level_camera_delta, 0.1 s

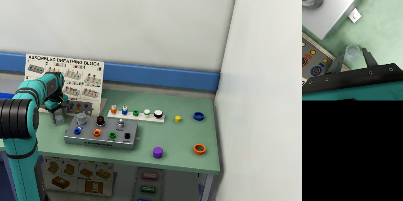R -417 1018 1266, 0 100 0, -58 0 -81, 57. Base. Camera 1845, 3 57 82, 100 -5 0

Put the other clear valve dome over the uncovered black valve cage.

R500500500500500500480 B500500500
